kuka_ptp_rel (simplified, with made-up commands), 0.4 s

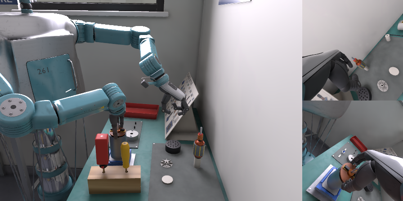R joints 57 11 -73 82 84 -69 -53, 371 62 165, -1 1 -100, -39 92 1, 65, tips 15 7 124, 24 87 125, 7 87 125. L joints 89 32 -103 90 48 -67 85, 575 169 236, 0 0 -100, -97 -23 0, 15, tips 17 -26 107, 17 -68 109, 7 -44 75. Torso joints 434. Base. Camera 832 -574 619, -40 83 -38, 90 44 1

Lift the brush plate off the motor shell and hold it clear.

R: GRIP(50.2)
L: GRIP(96.0)
L: SET_thumb({thumb_x -0.5, thumb_y 34.3, thumb_z 12.8})
L: SET_index({index_x 5.3, index_y -30.6, index_z 10.5})
L: SET_middle({middle_x 0.5, middle_y -59.0, middle_z 45.2})
